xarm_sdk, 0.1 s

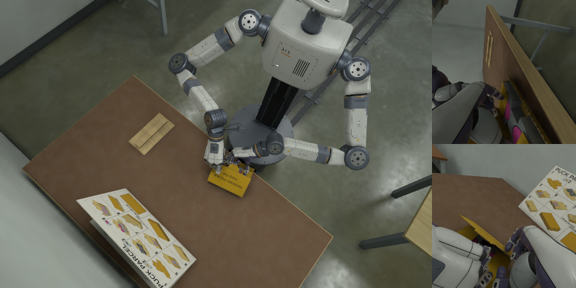R 566 -79 81, -1 25 -97, 96 26 6, 17, tips 17 24 106, 17 69 108, 6 43 74, -10 40 66, -22 39 60. L 543 -29 42, 70 -2 -71, 2 100 0, 64, tips 17 9 122, 17 -95 126, 6 -44 74, -10 -40 66, -22 -39 60. Base. Camera 1004 29 1360, -37 -12 -92, -46 88 7
right.set_servo_cartesian([565.9, -79.2, 81.3, 176.6, -13.8, 106.0])
right.set_gripper_position(152)
right.move_thumb(16.9, 24.2, 106.5)
right.move_index(17.1, 69.5, 107.9)
right.move_middle(6.2, 43.3, 74.2)
right.move_ring(-10.1, 39.9, 66.4)
right.move_little(-21.7, 39.3, 60.0)
left.set_servo_cartesian([543.5, -28.7, 41.7, -179.7, 44.4, 178.9])
left.set_gripper_position(563)
left.move_thumb(17.0, 9.0, 122.2)
left.move_index(17.1, -95.3, 126.1)
left.move_middle(6.2, -43.6, 74.4)
left.move_ring(-9.7, -40.2, 66.1)
left.move_little(-21.6, -39.0, 59.8)
base.move(0.0, 0.0, 0.0)

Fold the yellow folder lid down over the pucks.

right.set_servo_cartesian([562.1, -79.2, 79.3, 176.8, -14.0, 106.6])
right.set_gripper_position(168)
right.move_thumb(16.9, 22.2, 106.5)
right.move_index(17.1, 71.5, 107.9)
right.move_middle(6.2, 43.5, 74.8)
right.move_ring(-10.1, 39.9, 66.5)
right.move_little(-21.6, 39.3, 60.0)
left.set_servo_cartesian([507.3, -22.9, 50.4, -178.7, 42.7, 183.5])
left.set_gripper_position(543)
left.move_thumb(18.9, 8.7, 122.4)
left.move_index(19.5, -91.1, 127.5)
left.move_middle(6.2, -43.7, 74.4)
left.move_ring(-9.8, -40.4, 66.6)
left.move_little(-21.5, -39.0, 59.8)
